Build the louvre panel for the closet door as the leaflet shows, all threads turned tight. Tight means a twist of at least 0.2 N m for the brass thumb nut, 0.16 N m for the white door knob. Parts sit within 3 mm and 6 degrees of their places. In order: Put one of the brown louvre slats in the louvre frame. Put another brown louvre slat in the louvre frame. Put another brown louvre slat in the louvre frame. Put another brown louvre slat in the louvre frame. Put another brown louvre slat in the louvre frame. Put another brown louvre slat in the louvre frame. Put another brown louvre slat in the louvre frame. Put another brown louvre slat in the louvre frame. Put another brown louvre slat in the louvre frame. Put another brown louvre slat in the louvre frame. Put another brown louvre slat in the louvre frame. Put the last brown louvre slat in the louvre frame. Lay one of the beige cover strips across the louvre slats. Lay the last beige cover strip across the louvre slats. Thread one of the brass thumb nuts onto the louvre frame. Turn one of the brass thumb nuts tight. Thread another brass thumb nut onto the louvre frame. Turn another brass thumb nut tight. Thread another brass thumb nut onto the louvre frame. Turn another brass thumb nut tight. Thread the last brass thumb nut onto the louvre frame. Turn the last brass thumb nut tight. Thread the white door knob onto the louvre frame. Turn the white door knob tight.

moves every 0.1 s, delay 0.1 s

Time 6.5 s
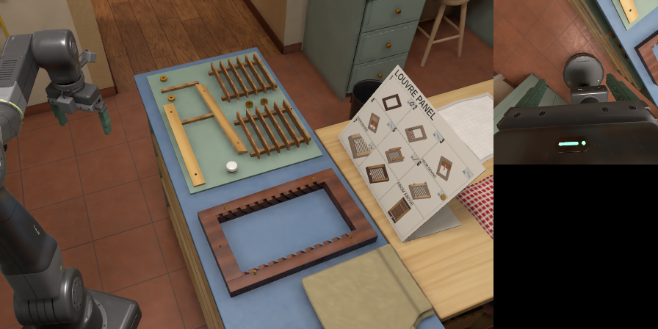C550 R400703454500600500597500475110e392631363

hold
B502501500
B508504500
B515507500
B523511499
B531515499
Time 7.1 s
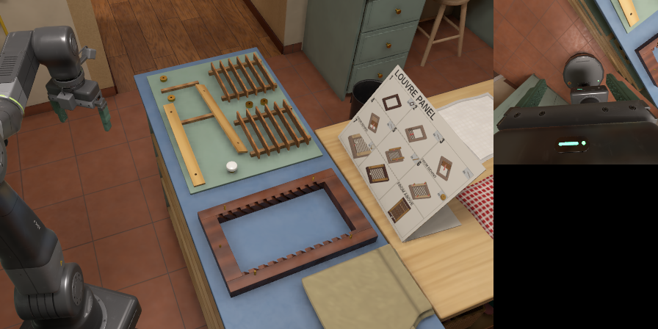C550 R399703458500600500597500475110e391631366

B538518499
B543521500
R500500501 B548524500
B553526499
B557527499
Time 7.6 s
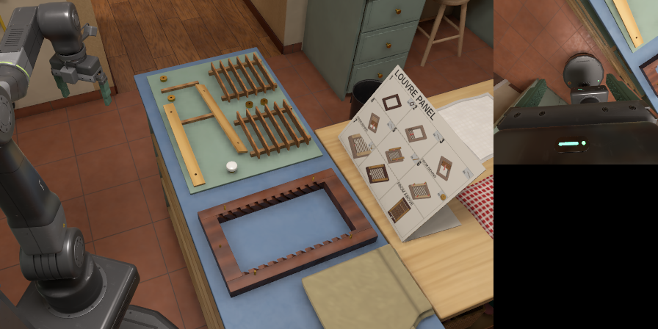C550 R394703483500600500597500475110e387631389

B560529499
B562530499
B563530499
B563530499
B563530499
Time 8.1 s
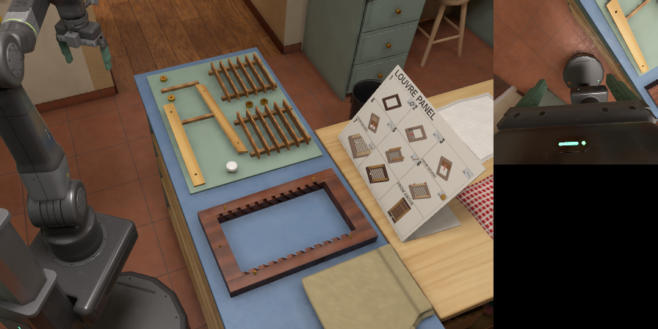C550 R387703520500600500597500474110e380631425

B561530498
B558528499
B554526499
B550524499
B544522499
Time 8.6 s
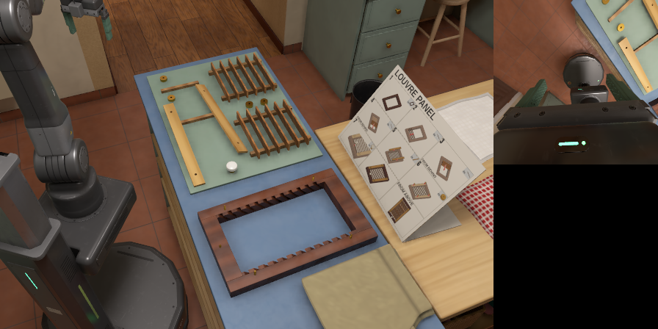C550 R381703555500600500597500474110e373631460

B538519500
B532515500
B526512499
B518509499
B510505500
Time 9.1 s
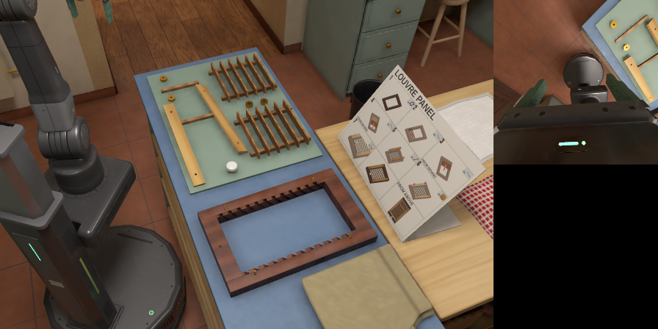C550 R378703575500600500596500474110e369631482

hold
hold
hold
hold
R516507492500509500460
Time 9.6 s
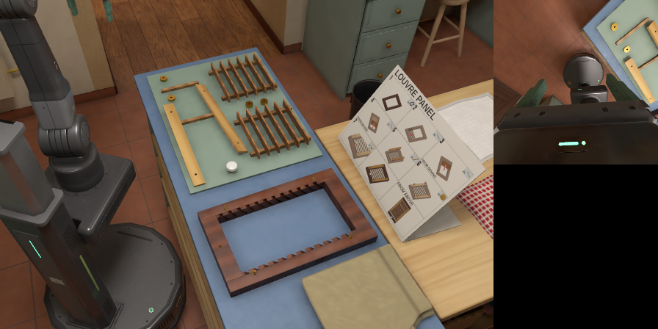C550 R378703576500600500596500474110e369631485

R532514484500519500460
R542517479500525500460
R545519478500526500500
R546520477500527499460
R546519477500527499460
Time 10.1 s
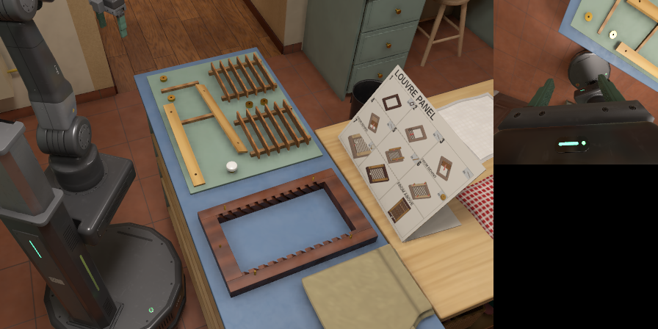C550 R396712567499600500579501439071e369631482

R546519478500527499460
R546520478500527499460
R546520478499528500500
R546520478499528500500
R547520478500527499500
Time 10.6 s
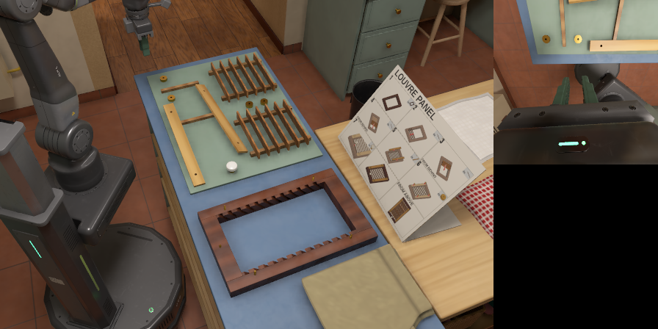C550 R421722555499600500539500408022e370631484

R547520477500527499500
R546520477499527499500
R546520478499527499500
R546519478500527499500
R547519478500527499500
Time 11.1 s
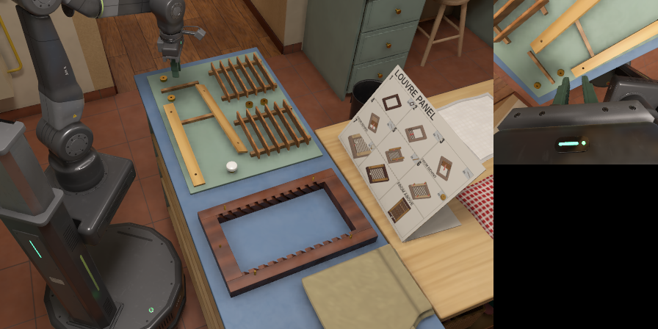C550 R444732543499600500494500400022e379632493

R546520478500527499500
R546520478499528499500
R546519478499528499500
R547519479500527499500
R546520478500527499500
